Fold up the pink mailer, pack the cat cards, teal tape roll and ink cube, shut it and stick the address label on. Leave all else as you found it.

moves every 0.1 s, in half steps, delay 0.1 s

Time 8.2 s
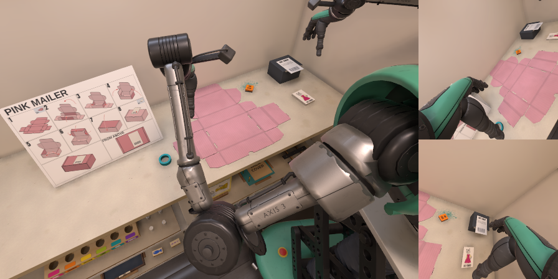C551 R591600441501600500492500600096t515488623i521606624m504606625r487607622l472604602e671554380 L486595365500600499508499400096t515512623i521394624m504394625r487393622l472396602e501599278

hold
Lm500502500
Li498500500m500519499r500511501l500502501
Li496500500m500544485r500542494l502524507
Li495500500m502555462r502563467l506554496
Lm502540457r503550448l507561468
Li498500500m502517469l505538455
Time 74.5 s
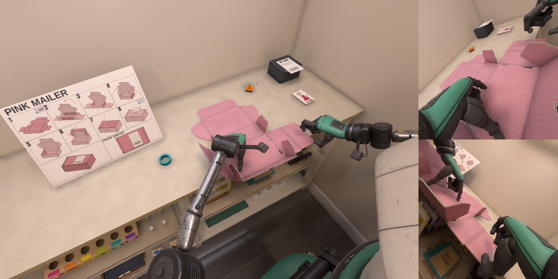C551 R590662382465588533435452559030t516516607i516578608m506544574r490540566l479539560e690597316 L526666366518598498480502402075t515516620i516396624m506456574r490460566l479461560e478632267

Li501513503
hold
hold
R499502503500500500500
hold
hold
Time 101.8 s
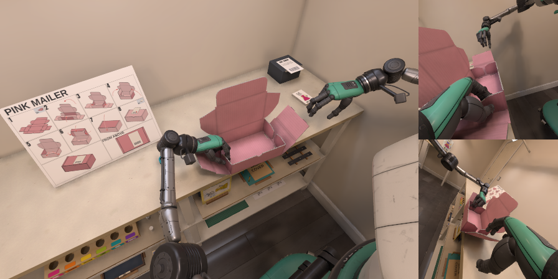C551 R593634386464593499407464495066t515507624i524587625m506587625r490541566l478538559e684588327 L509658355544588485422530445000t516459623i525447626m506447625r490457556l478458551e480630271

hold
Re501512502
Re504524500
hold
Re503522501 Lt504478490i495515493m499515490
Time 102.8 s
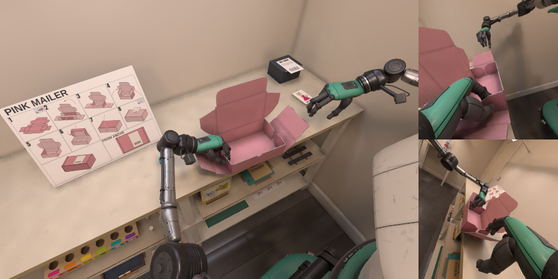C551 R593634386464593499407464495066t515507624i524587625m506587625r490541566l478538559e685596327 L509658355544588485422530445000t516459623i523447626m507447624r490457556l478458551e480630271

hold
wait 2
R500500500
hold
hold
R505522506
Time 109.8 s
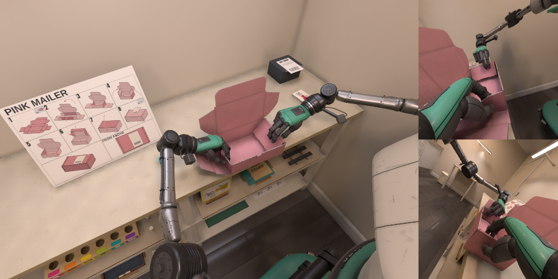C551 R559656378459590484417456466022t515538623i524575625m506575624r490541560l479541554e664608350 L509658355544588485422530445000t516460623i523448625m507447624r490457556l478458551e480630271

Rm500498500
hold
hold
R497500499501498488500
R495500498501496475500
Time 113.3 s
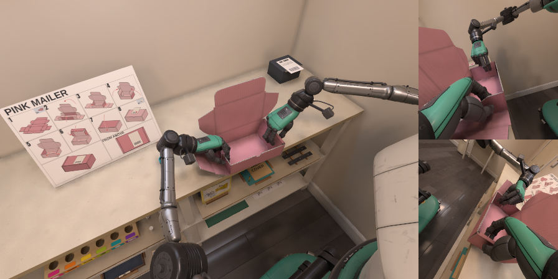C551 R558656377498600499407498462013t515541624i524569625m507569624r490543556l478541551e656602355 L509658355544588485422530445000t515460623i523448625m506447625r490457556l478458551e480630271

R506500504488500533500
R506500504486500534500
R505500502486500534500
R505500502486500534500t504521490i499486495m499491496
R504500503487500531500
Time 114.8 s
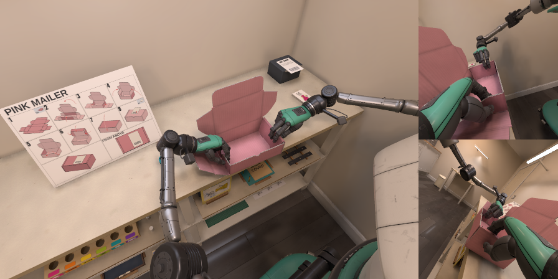C551 R559656378455588483419452467010t515545622i523570625m506570625r490543556l478541551e664608349 L509658355544588485422530445000t515460623i523449625m506447625r490457556l478458551e480630271

R497500499498498496500
R496502497498498483500
R495502498502498472500
R493502499502498468500
R491502500501496466500e470484520
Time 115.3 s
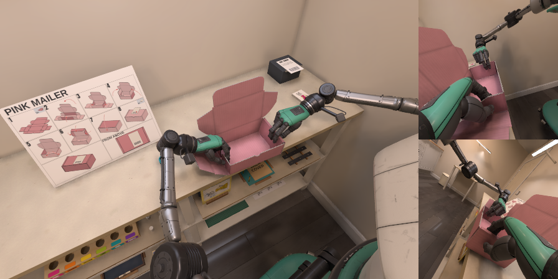C551 R559657378468593482413463466010t515544622i523568625m506569624r490543556l478541551e661607352 L509658355544588485422530445000t515460623i523449625m506447625r490457556l478458551e480630271

R491502500501496466500e464480522
R491502500503498465500t503519491m500494497
R493504499502498463500
R493508499502498463500
R493510499502498463500t504521491i499490497m500496500
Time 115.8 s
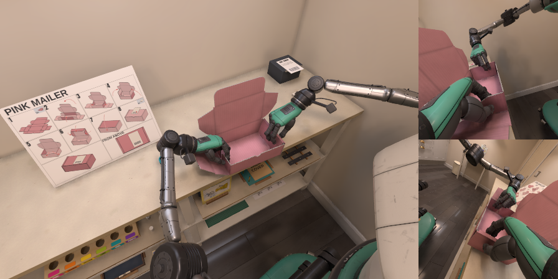C551 R558657378497598482407490463009t514542623i523566624m506567621r490543556l478541551e651603357 L509658355544589485422530445000t515460623i523448625m506447625r490457556l478458551e480630271

R494514501500498464500
R494520501495500469500
R496528502490502471500
R497534504487502471500t504526487i499495499
R499538503487502475500
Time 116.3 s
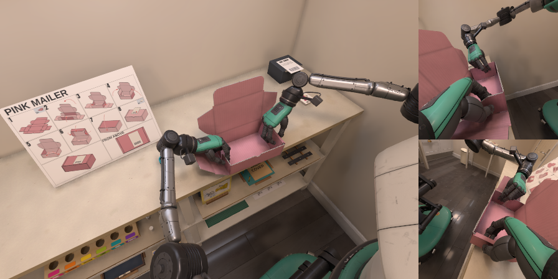C551 R557657378521595479408512463010t515539624i523563623m506566622r490544554l478541551e639601361 L509658355544589485422530445000t515460623i523448625m506447625r490457556l478458551e480630271

R502538504491502482500
R504538503
hold
hold
R504530500504500500500
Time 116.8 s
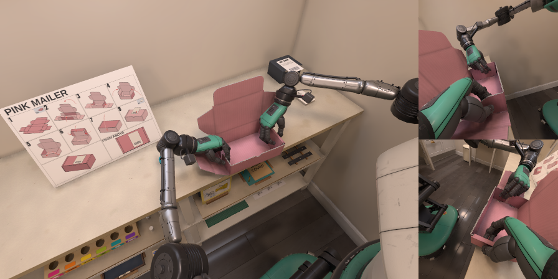C551 R557657378528593477409518462011t515538624i523563623m506566622r490543553l478541551e636601362 L509658355544589485422530445000t515460623i523448625m506447625r490457556l478458551e480630271

R505522497517498507500
R506514495523498511500m499496499e540490491
R504506494528496511500
R503502492528496511500
R501498493528496511500
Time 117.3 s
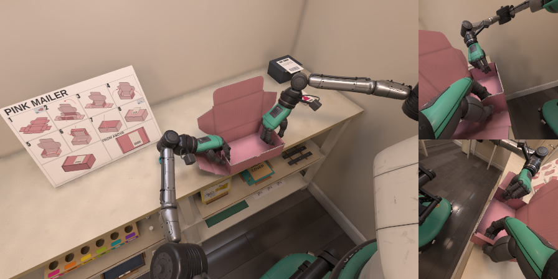C551 R557657378520598496409517463011t515540623i523565623m506568623r490544555l478542551e646598359 L509658355544589485422530445000t515460623i523449625m506447625r490457556l478458551e480630270

R500498496519496506500
R499498498508498503500
R498500501
hold
R498502501501500502500
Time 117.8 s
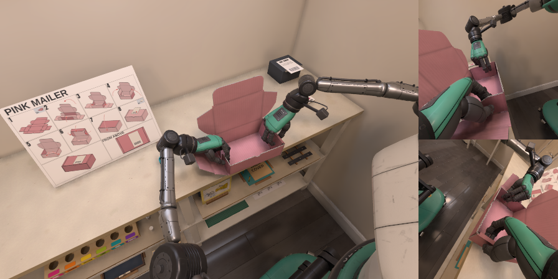C551 R557656377516599506409517463011t515541623i523566623m506568623r490544555l478542551e649598358 L509658355544589485422530445000t515460623i523449625m506447625r490457556l478458551e480630270

R501500502496500513500t504524489i499492499m500494498
R504500503490500525500
R506500504488500530500
R506500504488500533500t503525488i499488497m500492497
R506502504488500533500
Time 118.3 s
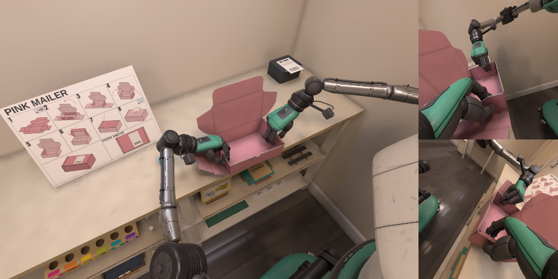C551 R558656377498600499407498462010t515543623i523568624m506568624r490544555l478542551e656602355 L509658355544589485422530445000t515460623i523449625m506447625r490457556l478458551e480630270

R506502504486500534500
R506500504486500534500
R505500502486500534500t503521490i498487496m500491497
R504502503486500534500
R504502503487500531500
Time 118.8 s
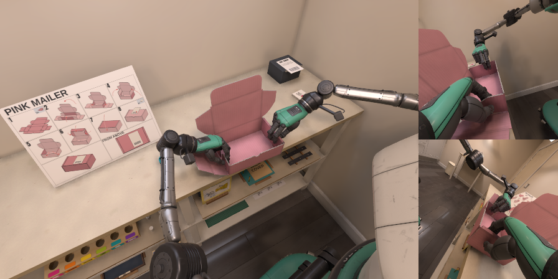C551 R559656378469594488413466464004t515547621i523566624m507567624r490544555l478542551e663606351 L509658355544589485422530445000t514460623i523449625m506447625r490457556l478458551e480630270

R504502503492500520500t503518492i498486496m499490496
hold
hold
hold
R496500500498498487500
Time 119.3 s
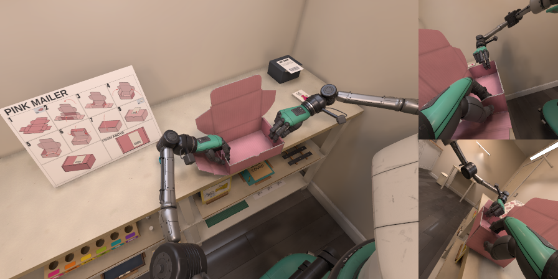C551 R559656378459590484417456466005t515547622i523567625m506567624r490544555l478542551e663607350 L509658355544589486422530445000t515460623i523449625m506447625r490457556l478458551e480630270

R493502499499498471500t503517492i499485495e475484517
R490502498501496462500
R490502498500496460500
R491506500500498460500
R491506500502498459500
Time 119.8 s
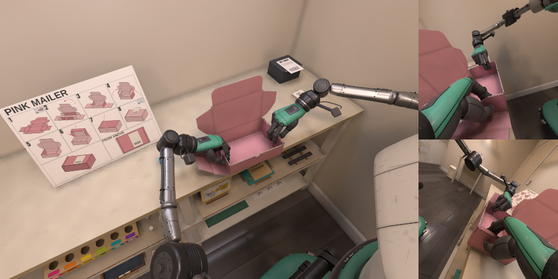C551 R558657378485597483409480464004t515546622i523565624m506566624r490543555l478541551e655603355 L509658355544589485422530445000t515460623i523449625m506447625r490457556l478458551e480630271

R490508498501496457500t504520491i498486495m500490496
R492510497499496458500
R492518497492498462500
R493528499485500465500
R494536501481500467500t505526487i499489497m499491497e437500518
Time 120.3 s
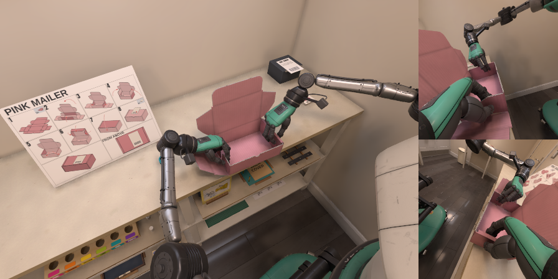C551 R558656378514598484407508464004t513545623i523564624m506566624r490542550l478541551e644600360 L509658355544589485422530445000t514460623i523449625m506447625r490457556l478458551e480630271

R496544502479500468500e438502515
R499546503483500475500
hold
Lt507478491i497513494m499516490
hold
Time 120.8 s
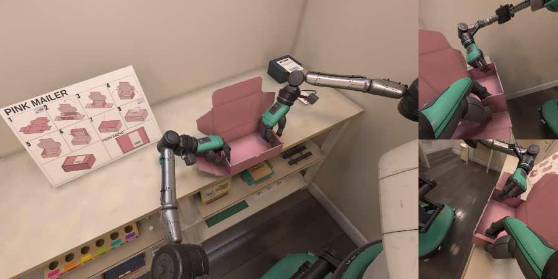C551 R557656378524595480408516464004t512544624i523562624m505564623r490541547l478541551e639599361 L509658355544589485422530445000t514460623i523449625m506447625r490457556l478458551e480630271

L495506507
hold
L497506508
hold
L495506507
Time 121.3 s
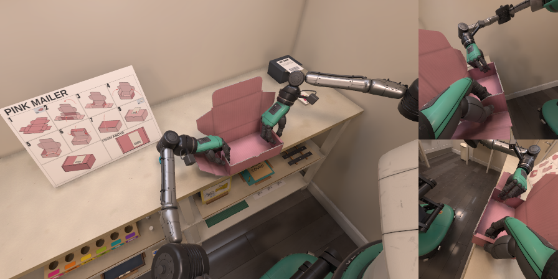C551 R557656378524595480408516464004t512544624i523562624m505564623r490541547l478541551e639599361 L509658355544589485422530445000t515460623i523449625m505447625r490457556l478458551e480630271

hold
hold
L497506508
L496506509
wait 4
R501524502492500493500 Lt503488496i499507497m500509495
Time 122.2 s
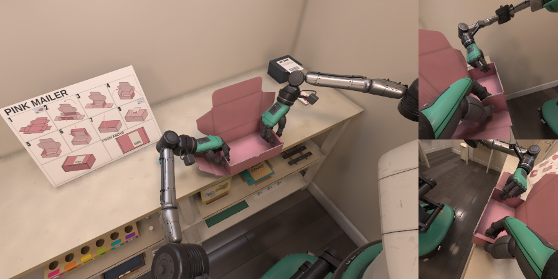C551 R557656378524595480408516464004t512544624i523562624m505564623r490541547l478541551e639599361 L509658355544589485422530445000t515460623i523449625m505447625r490457556l478458551e480630271

R498506501499500498500 Lt500499500i500501500m500501500
R497502499497500499500 L496506506t500501500i500499500m500499500
L499504503499500503500t500501500i500498500m499499500
L505486502504502513500t501502500i500498500m500499499
L512464505509504527500t501502500i499497500m500498499
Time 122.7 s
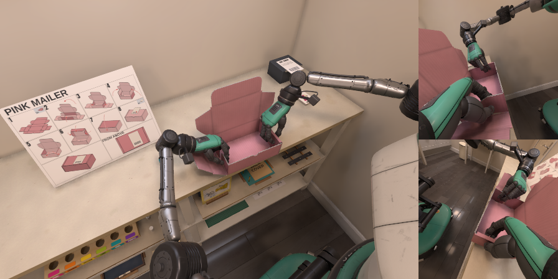C551 R556656378522596482408515465004t513546623i523564625m505566624r490543554l478541551e641599361 L508658356543589486421529445002t514463624i524447625m505444626r490457556l478458551e479629271

L513450507513504534500t501508500i500489500m500492499r500501502l500501501
L510452506513504536500t501511500i500488500m500490500r500502506l501502505
L508454507513506536500m501492500r500501504l500502504
L504452504513506534500t500503500i500498500m501498500r500503504l501502504
L486440489513498518500t499504500i500495500m501495500r500502504l501501504
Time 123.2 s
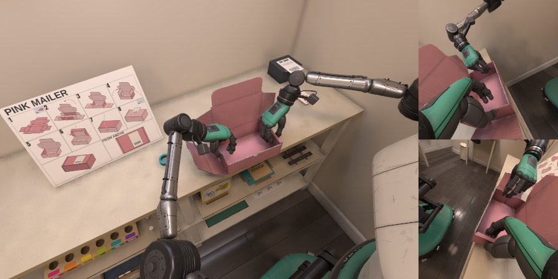C551 R557656378523595481408515464004t513546623i523564625m505566624r490544555l478542551e640599361 L510646358513599496413509451025t516474624i523434625m506434625r490459560l478460555e476621271

L464432469515490499500t499509500i500490500m500490500l501500504
L441438454515486486500t500515500i500485500m500485500e457500432
L428454446515486481500t500517500i500483500m500483500r500500502e458506420
L418478447515484481500r500499501l500500501
L411500448515484481500t500506500r500499501
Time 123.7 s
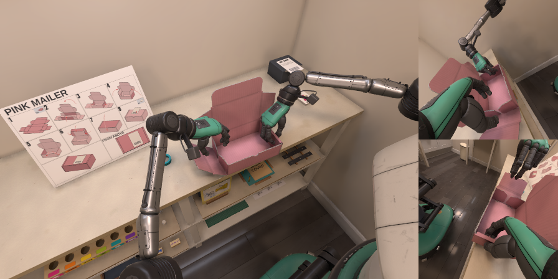C551 R557656378523595481408515464004t513546623i523564625m505566624r490544555l478542551e640599361 L497632349517598511419520445059t515491624i523417626m506417625r490461565l479461559e466621254

L408510450513486482500
L410514455512486483500r500500501
L444510472508492489500
L479506490
L500500500500500500500
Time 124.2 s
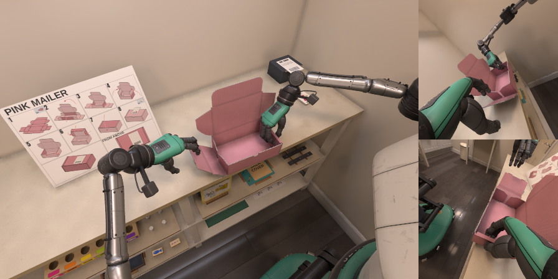C551 R557656378523595481408515464004t513546623i523564625m505566624r490544555l478542551e640599361 L479633339527593523429536440066t515494624i523413625m506413625r490460566l479461560e463626240

Rt505526487i499489496
L501502502
L496512500
L486534494
L474554488
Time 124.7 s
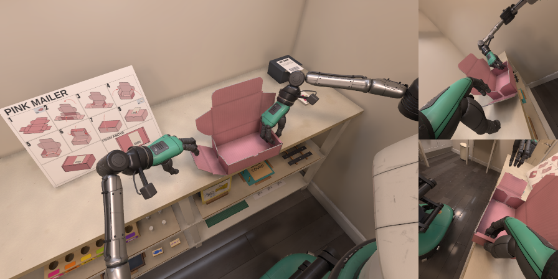C551 R557656378523595481408515464004t513546623i523564624m505566624r490544555l478542551e640599361 L478635339527593523429536439066t515494624i523413625m506413625r490460566l479461560e464627240

L470564488
L478564491e504514485
L496562497
L517542507
L538498519500504500500
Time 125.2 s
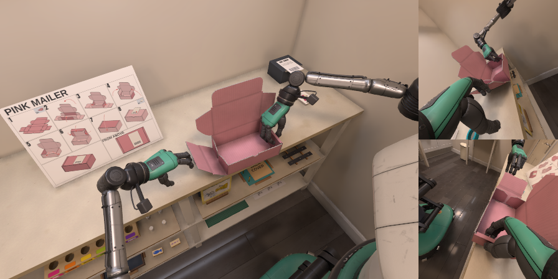C551 R557656378523595481408515464004t513546624i523564624m505566624r490544555l478542551e640599361 L474651337528593523429536439066t515494624i523413625m506413625r490460566l479461560e465631237

L552460528500508500500
L561450532500512500500
L565458537500516500500
L568468537500518500500
L572480540500518500500e514490555
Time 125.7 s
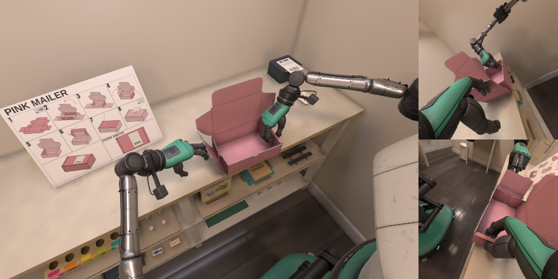C551 R557656378523595481408515464004t513545624i523564624m505566624r490544555l478542551e640599361 L488642345530593520423536447066t515494624i523413625m506413625r490460566l479461560e467629248

L573494539500518500500
L573510537500518500500m500499500
L567530536500516500500
L556546530500514500500t500498500i501500500m500501500
L540552522500512500500
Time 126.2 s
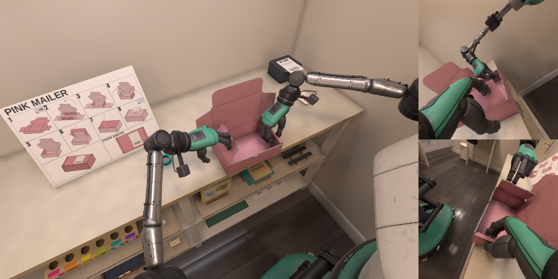C551 R557656378523595481408515464004t513545624i523564624m505565624r490544555l478542551e640599361 L506644354533593515416536459065t515494624i523416625m506413625r490460566l479461560e473630261

L528546515499508503500t500495500i500503500m500504500
L516530510496504511500t500494500m500505500
L510518506494502519500i500505500m500505501
L509510504490500525500t500495500i500505500m500505501
L508508503488500529500t500496500i500505500m500505500
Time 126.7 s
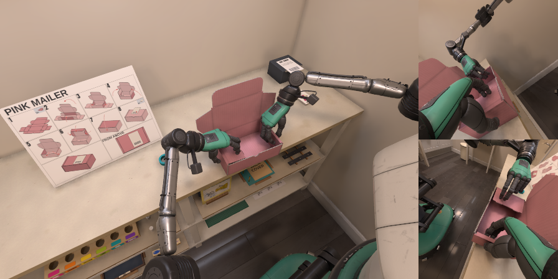C551 R557656378523595481408515464004t513545624i523564624m505565624r490544555l478542551e640599361 L512653357525596510411527463053t515488624i524420625m506419625r490460566l479461560e476630266

L504506503488500529500t500496500i500505500m500499500
L500506500488500526500t500496500i500505500m500498500
L499508498489500523500t500496500i500501500e499474516
L499508498489500523500t500496500
L497506499490500521500t500496500
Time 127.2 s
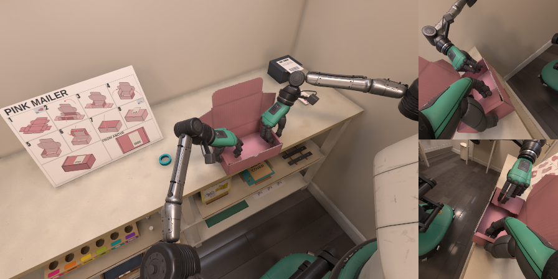C551 R557656378523595481408515464004t513545624i523564624m505565624r490544555l478542551e640599361 L512655357502600500408502462045t515481624i524423626m506419625r490460566l479461560e476623270

L497504499492500520500t500496500
L496504500492500520500i500501500
L497504499491500518500t500497500i500501500
L496504500495500512500t500497500
Lt500497500i500501500
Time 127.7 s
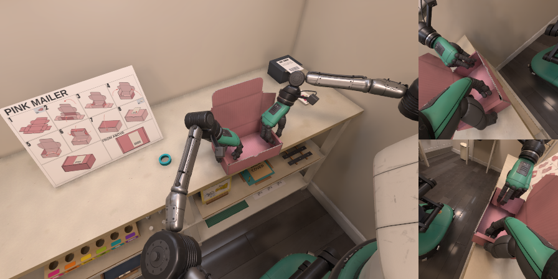C551 R557656378523595481408515464004t513545624i523564624m505565624r490544555l478542551e640599361 L510656356485599493409484462041t515477624i524422626m506419625r490460566l479461560e478620274

L496502500t500497500
L496502500t500497500i500501500
Lt499497500
Lt499497500
Lt500497500i500501500
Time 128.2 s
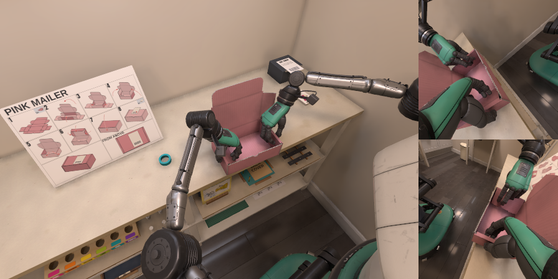C551 R557656378523595481408515464004t513545624i523564624m505565624r490544555l478542551e640599361 L509656356484598493409483462036t515471624i524421626m506419625r490460566l479461560e478620274

Lt500497500
L497502499503500496500t500498499i500503499m500502499
L495500498508500485500t500495498i499505499m500504499r500500498l500500499
L494500496512500474500l500500498
L492500497513500469500r500500498
L492500497513500469500t501496499i500504500r500499498l500500498
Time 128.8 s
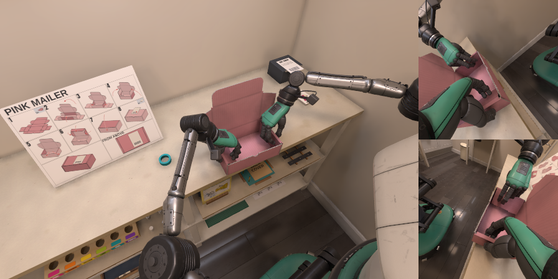C551 R557656378523595481408515464004t513545624i523564624m505565624r490544555l478542551e640599361 L509656356497600499408497461032t515469623i523423625m506421625r490460564l478461558e476624269

L492502497513500469500t501495499i500505500m500502500
L492502497512500470500r500499498l501499498
L492502497512500470500
L494502496513500469500i500505499m500502500
L494504496513500469500
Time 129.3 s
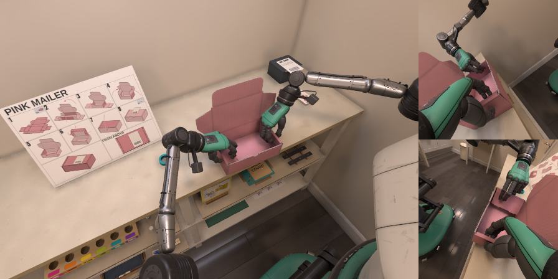C551 R557656378523595481408515464004t513545624i523564624m505565624r490544555l478542551e640599361 L508655356525596510411527463028t515467623i524424625m506423625r490459562l479460556e475632263

Rt504526486 L495504498512500474500m500502500e501520484
L497504499506500486500t501496500
hold
L503502501
Li499505500m500502499
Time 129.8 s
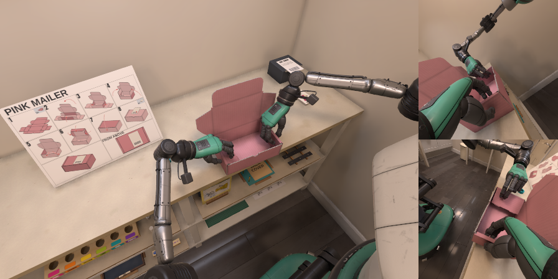C551 R557656378523595481408515464004t513545623i523564624m505565624r490544555l478542551e640599361 L507655355539591516417542465026t515466624i524425625m506424625r490459562l479460556e475634261

Lt500496499m500503499
hold
hold
L503504501500500496500t501495499
L503504501504500489500
L502504499505500488500
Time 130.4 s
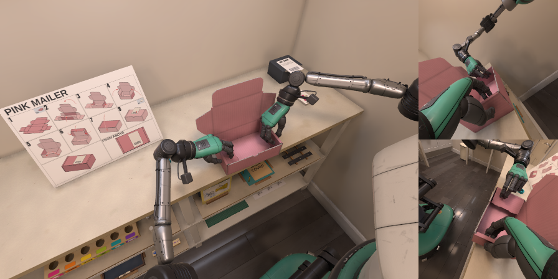C551 R557656378523595481408515464004t513545623i523564624m505565624r490544555l478542551e640599361 L507655355541590517418544465025t515466623i524426625m506425624r490459562l479460556e476635261

L503504501
hold
Lt501496499
hold
Lr500500499
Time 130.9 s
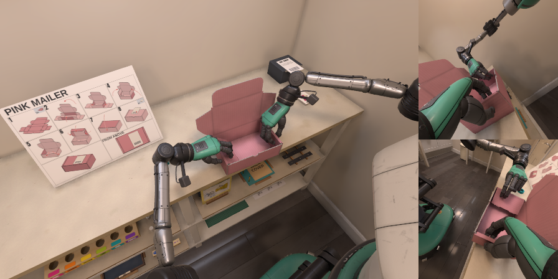C551 R557656378523595481408515464004t513545623i523564624m505565624r490544555l478542551e640599361 L507655355545587519420549466024t515465623i523426625m506426624r490459562l479460556e476636260

Lt500497499i500505499
L505504502494502505500
L506504504486502516500
L507504505478504522500
L507504505475504526500
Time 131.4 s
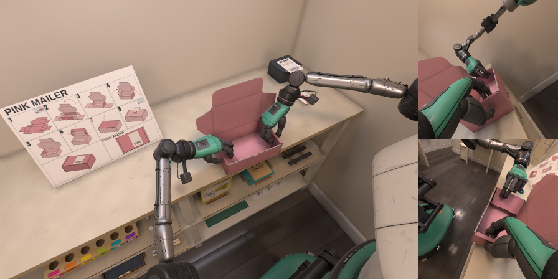C551 R557656378523595481408515464004t513545623i523564624m505565624r490544555l478542551e640599361 L508655355537592511415539463023t515465623i524427625m506426624r490459561l479460556e476633263

L507506505475504526500
L507508505475502526500
L507510505475502526500t501495499i500502500m500501500
L509510504476504528500t501494499i500503500m500502500
L509510504476504528500t501493498m500503500
